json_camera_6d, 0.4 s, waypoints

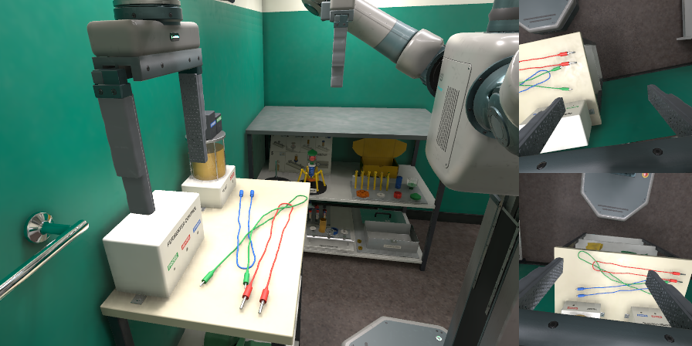R 184 -226 737, 3 91 41, -24 41 -88, 128. L -103 1 378, 3 91 41, -24 41 -88, 128. Camera 490, -3 -91 -41
{"right": {"position": [0.184, -0.226, 0.737], "rotation": [0.970, 0.075, -0.233, -0.243, 0.407, -0.880], "gripper": 0.128}, "left": {"position": [-0.103, 0.001, 0.378], "rotation": [0.969, 0.076, -0.233, -0.244, 0.408, -0.880], "gripper": 0.128}}

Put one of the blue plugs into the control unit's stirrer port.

{"right": {"position": [0.174, -0.216, 0.748], "rotation": [0.963, 0.090, -0.254, -0.268, 0.400, -0.876], "gripper": 0.084}, "left": {"position": [-0.103, 0.001, 0.378], "rotation": [0.969, 0.076, -0.233, -0.244, 0.408, -0.880], "gripper": 0.128}}
